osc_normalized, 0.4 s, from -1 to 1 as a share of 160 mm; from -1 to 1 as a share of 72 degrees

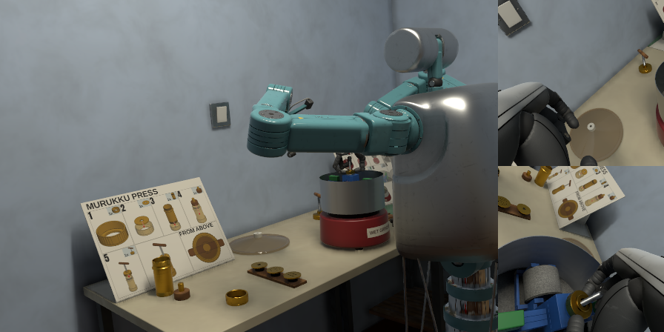R 427 -54 226, -1 -1 -100, 71 70 -1, 13, tips 16 27 106, 17 65 108, 7 44 63. L 450 217 326, -7 -25 -97, -97 25 0, 25, tips 16 -19 106, 16 -75 108, 6 -43 74. Base. Camera -635 1283 528, 76 -64 -14, -65 -75 -10

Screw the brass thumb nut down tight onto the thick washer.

[-0.004, -0.008, 0.005, 0.000, 0.001, -0.620, 1.00, 0.000, 0.000, 0.000, 0.000, 0.000, 0.000, 0.000, 0.000, 0.000, 0.000, 0.000, 0.000, 0.000, 0.000, 0.000, 0.48, 0.000, 0.000, 0.000, 0.000, 0.000, 0.000, 0.000, 0.000, 0.000, 0.000, 0.000, 0.000]
